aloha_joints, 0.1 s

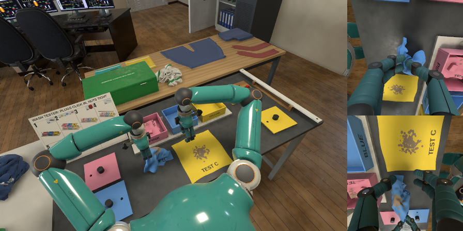R joints 133 75 -65 120 120 -102 -100, 392 -155 179, -1 1 -100, -100 -1 1, 36, tips 0 -27 146, 12 26 147, -12 26 147. L joints 144 58 -81 114 -61 89 87, 400 52 152, 0 0 -100, 100 1 0, 0, tips 0 9 144, 12 -7 145, -12 -9 145. Torso joints 336. Base. Camera -85 67 850, 66 -24 -71, -42 -90 -9
[2.521, 1.013, -1.422, 1.986, -1.062, 1.556, 1.525, 0.00, 0.000, 0.009, 0.144, 0.012, -0.007, 0.145, -0.012, -0.009, 0.145, 2.321, 1.300, -1.132, 2.093, 2.102, -1.776, -1.744, 0.29, 0.000, -0.027, 0.146, 0.012, 0.026, 0.147, -0.012, 0.026, 0.147, 0.336, 0.000, 0.000, 0.000]

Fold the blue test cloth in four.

[2.488, 1.053, -1.433, 2.035, -1.090, 1.535, 1.520, 0.00, 0.000, 0.002, 0.141, 0.012, -0.003, 0.143, -0.012, -0.005, 0.144, 2.321, 1.300, -1.132, 2.093, 2.102, -1.776, -1.744, 0.29, 0.000, -0.027, 0.146, 0.012, 0.026, 0.147, -0.012, 0.025, 0.147, 0.336, 0.000, 0.000, 0.000]
